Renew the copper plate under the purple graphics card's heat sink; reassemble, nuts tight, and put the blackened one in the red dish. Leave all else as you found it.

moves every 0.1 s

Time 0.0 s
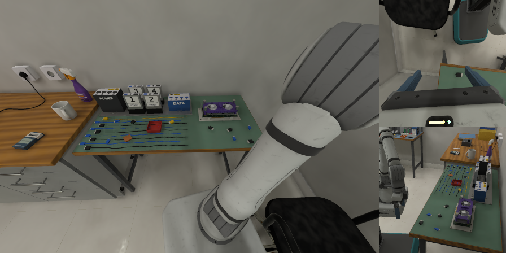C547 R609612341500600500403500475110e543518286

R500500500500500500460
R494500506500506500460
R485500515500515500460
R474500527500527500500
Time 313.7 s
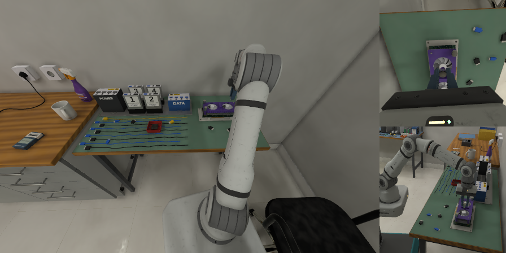C547 R566615424499600501515501401017e542538333

R529513531501463500500
R520518522500469499500
R510518511500479499500
R502514502501487500500
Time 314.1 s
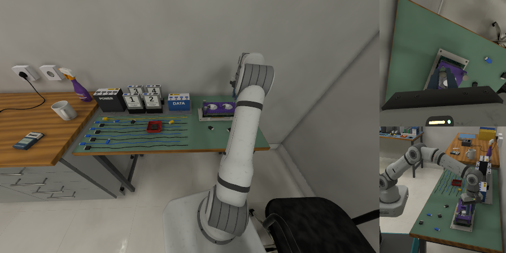C547 R572622432500600500552500414017e547548343

R499511499501489500500
R500510499500484500500
R500509500500474500500
R500507500500468500500
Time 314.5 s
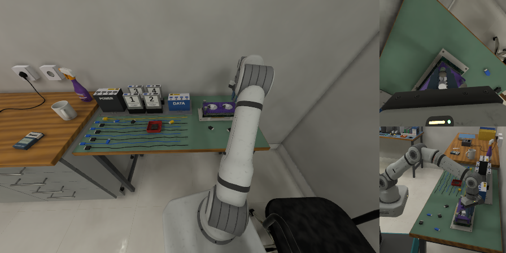C547 R572626431500600501574501433017e548548343

R500505500500468500500
R500504500500477500500
R500502500500489500500
hold
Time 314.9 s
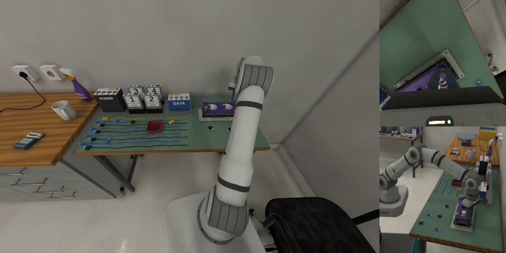C547 R572627431500600501589501454017e548549344

hold
R500500500500515500500
R500501500500533500500
R500501500500547500500
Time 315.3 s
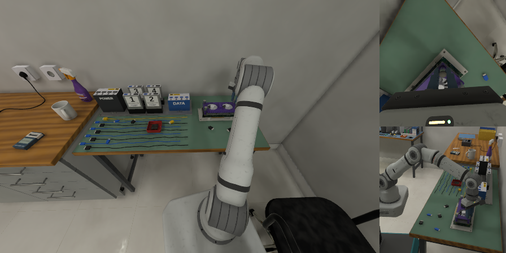C547 R572627431500600501571501430017e548549344

R500501500500554500500
R500501500500557500500
R500501500500558500500
R499501500500558500500
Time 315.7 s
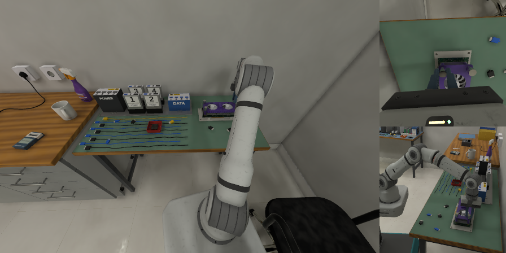C547 R573627431500600501499501400017e548548344

R499501501500557500500
R499501501500557500500
R499501501501558500500
R499501501501558501500
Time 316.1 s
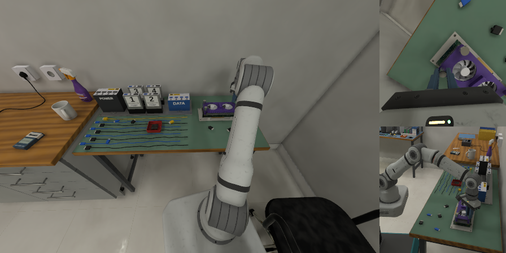C547 R572627431500600501426501432017e548548344

R500501501500558501500
R500501501500558501500
R500501501500558500500
R500501502500557500500
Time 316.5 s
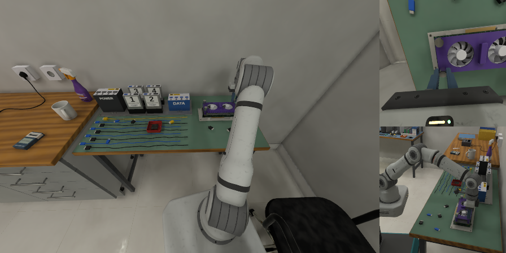C547 R572627431500600500400500508017e548548344

R500501502501557500500
R500501502501558500500
R501501501501558500500
R501500501501558500500
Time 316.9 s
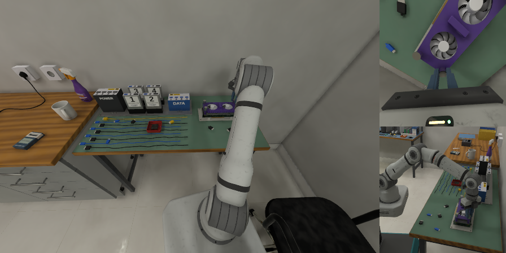C547 R572627431500600501437500578017e548548344

R501500501501558500500
R501501501500558500500
R501501501501557500500
R501501501501557500500
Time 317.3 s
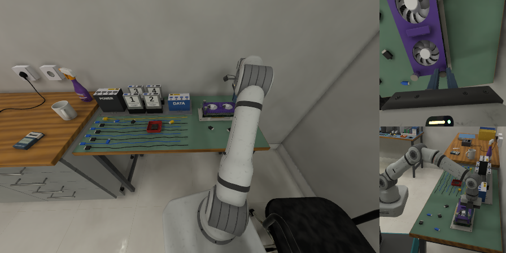C547 R572627431500600501514499599017e548549344

R501500501501558501500
R501500501501558501500
R501501500500558500500
R501501500500558500500
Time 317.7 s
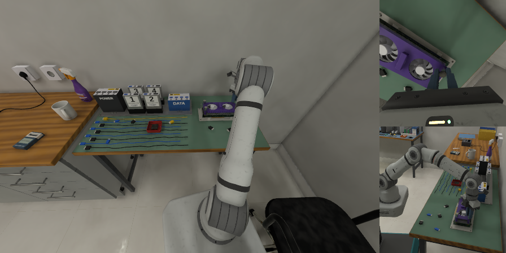C547 R572627431500600501582500557017e548549344

R501500500500556500500
R501501500500551500500
R500501500500543500500
R500501500500526500500
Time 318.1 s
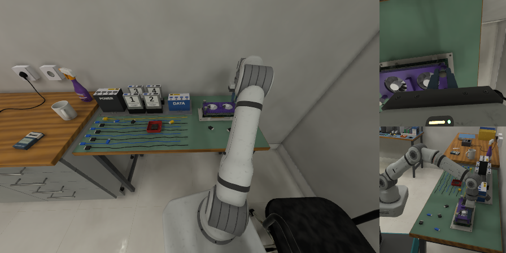C547 R572627431500600501600500493017e548549344

R500501500500510500500
hold
hold
R500501500500498500510
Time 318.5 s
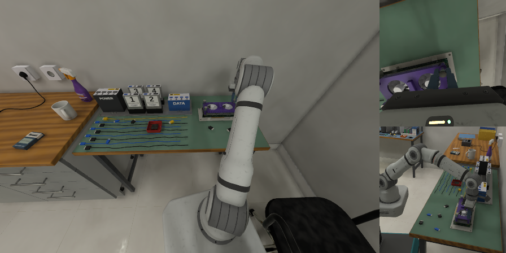C547 R572627431500600501599500490017e548549344

R500501499500495500509
R500500499500481500500
R500499500500466500500
R500499500500453500500
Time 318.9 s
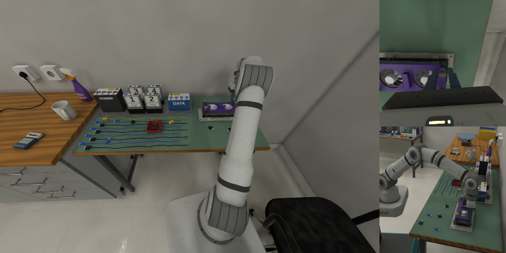C547 R572627431500600501597500523026e548548344

R500500500500446500500
R500499500500443500500
R500499500500443500500
R500500500500443500500
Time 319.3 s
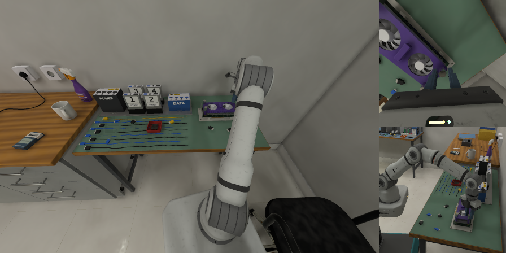C547 R572627431500600500551500586026e548549344

R500500500500442500500
R500500500500442500500
R500500500500442500500
R500500499500442500500
